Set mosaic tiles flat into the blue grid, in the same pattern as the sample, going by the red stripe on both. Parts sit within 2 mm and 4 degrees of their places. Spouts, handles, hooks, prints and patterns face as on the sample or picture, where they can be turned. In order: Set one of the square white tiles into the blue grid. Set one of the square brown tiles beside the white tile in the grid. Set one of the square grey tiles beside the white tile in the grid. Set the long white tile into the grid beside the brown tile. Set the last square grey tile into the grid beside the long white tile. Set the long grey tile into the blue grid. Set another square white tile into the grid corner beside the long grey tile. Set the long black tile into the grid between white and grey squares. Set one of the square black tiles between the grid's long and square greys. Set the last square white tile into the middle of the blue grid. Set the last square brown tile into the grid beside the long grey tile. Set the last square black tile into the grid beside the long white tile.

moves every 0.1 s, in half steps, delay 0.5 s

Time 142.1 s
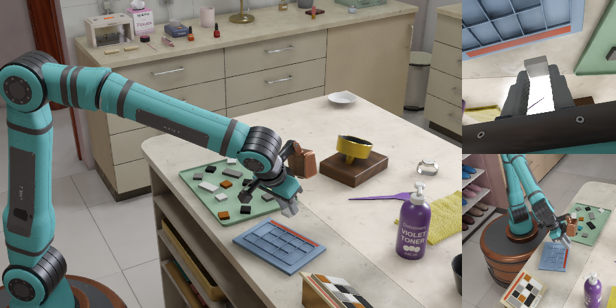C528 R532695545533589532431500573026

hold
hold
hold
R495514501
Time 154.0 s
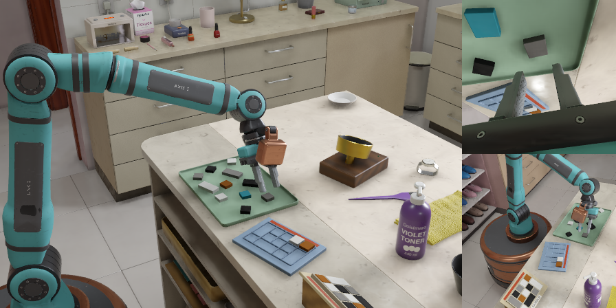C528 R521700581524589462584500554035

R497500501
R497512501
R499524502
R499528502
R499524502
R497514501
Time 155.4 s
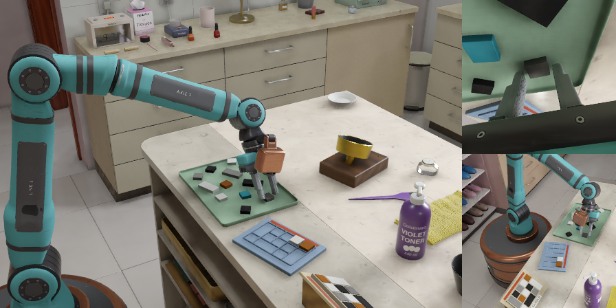C528 R520706582524589462585500553035

hold
R497498501500500500492
R497490501
R498480499
R500468493500498500500
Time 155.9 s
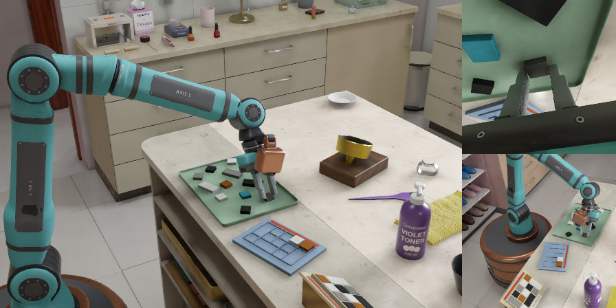C528 R520706582524589462585500553027

R503458479500496500500
R506454457500492500500
R511456433500490500500
R515462409500488500500
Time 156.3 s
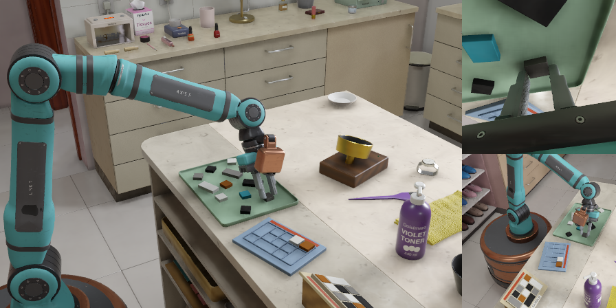C528 R520706582524589462585500553026

R519470394500488500500
R521478383498486499500
R521486378498486499500
R520494380498486499500
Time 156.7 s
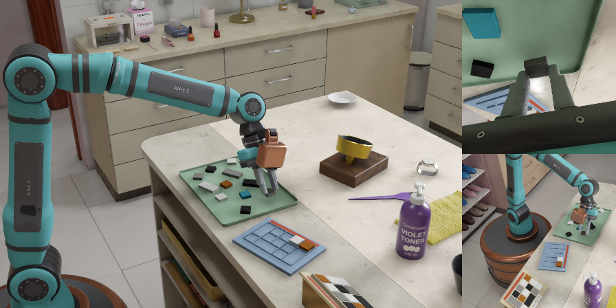C528 R521700578525589463583500556026

R521502387499486497500
R518510400501488498500
R515514414498490499500
R511518433498492499500
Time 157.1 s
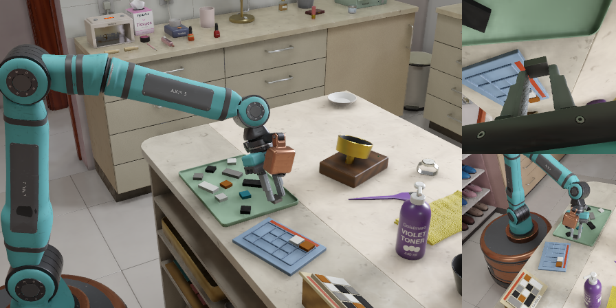C528 R525696561527590465579500562026

R506522453498494499500
R502518471
hold
R499502495
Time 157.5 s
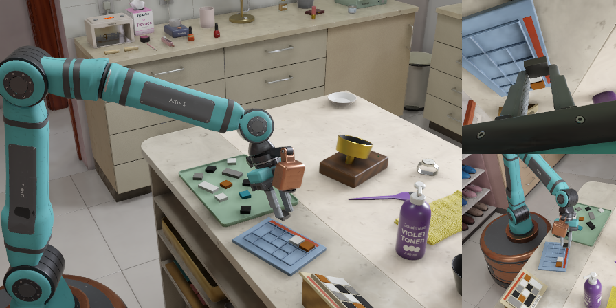C528 R528697543530590468574500567026

hold
hold
hold
R497508501
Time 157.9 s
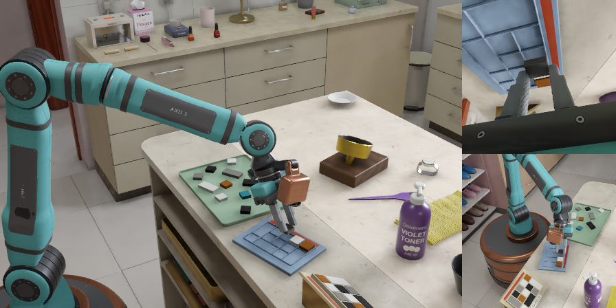C528 R530700536531589468572500570026

R497518501
R497524501
R497520501500498500500
R497512501
hold
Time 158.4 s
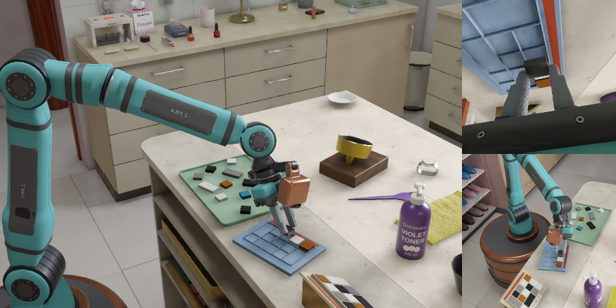C528 R530701535531589468572500570026

hold
R498500499
hold
hold
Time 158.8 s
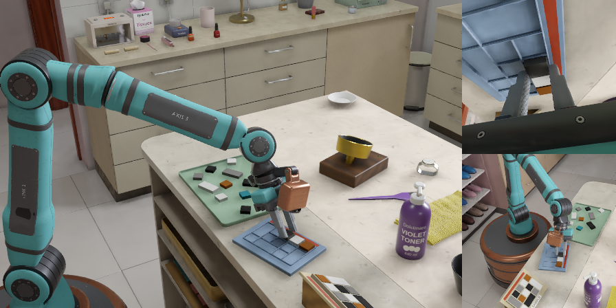C528 R530705535532589468571500570026

R498500499500500500510
R498500499500500500509
hold
R497496501
R497490501
R496478502
R489466512
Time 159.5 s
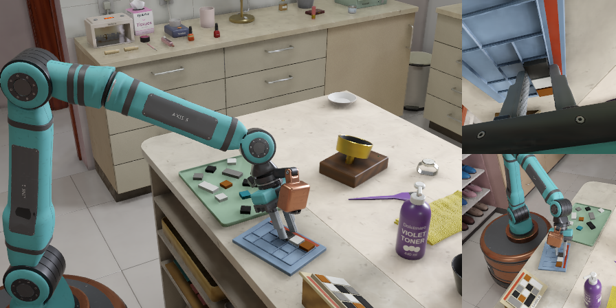C528 R530705535532589468571500570036

R475458527
R459458548502498501500
R443462567502496501500
R429470584
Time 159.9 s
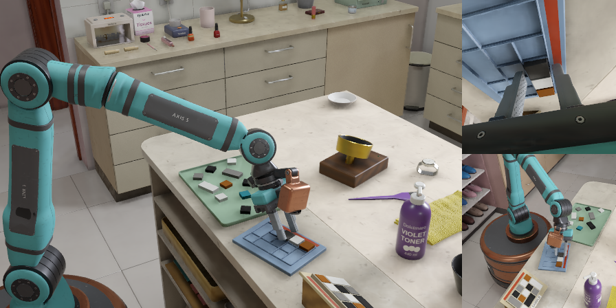C528 R530705535531589468571500570035

R418476596500494500500
R410482605
R407486610502494501500
R406492612
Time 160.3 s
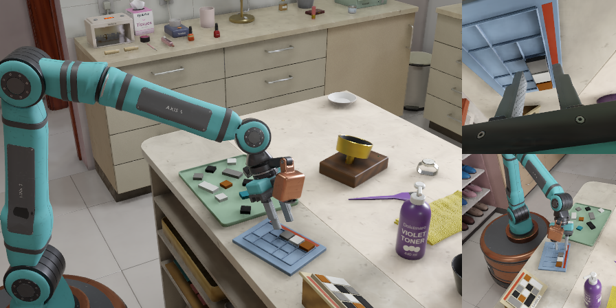C528 R526699540531590468571500571035

R405496614502494501500
R405498614502494501500
R405502614502494501500
R407506610503494502500
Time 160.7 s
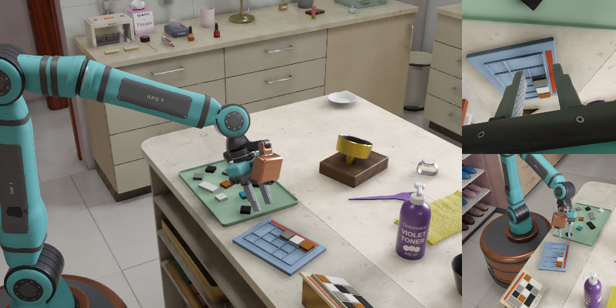C528 R513696556532589469569500573035

R414510603
R422514591502496501500
R432516579502496501500
R445518563
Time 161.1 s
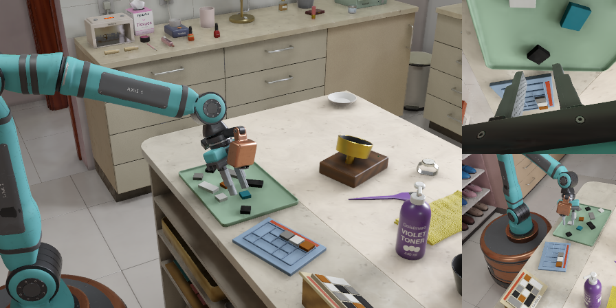C528 R498695574533590470567500575035

R460520546
R474520529
R487512515502498501500
hold
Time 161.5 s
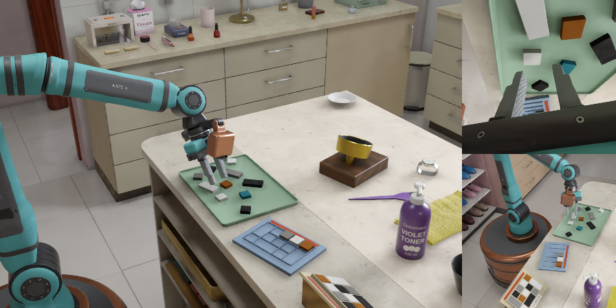C528 R485697590533590472565500576035

hold
hold
R501512498500502500500
R505526496500504500500
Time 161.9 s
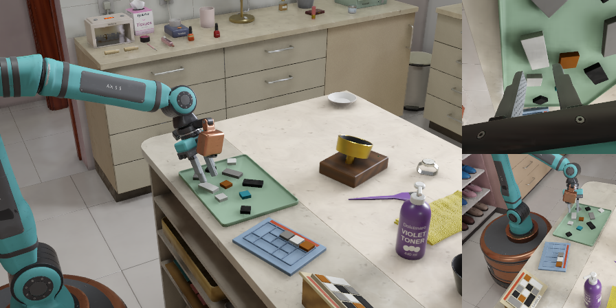C528 R479700598534590472564500577035

R505532496
R502526497
R498514499
hold
hold
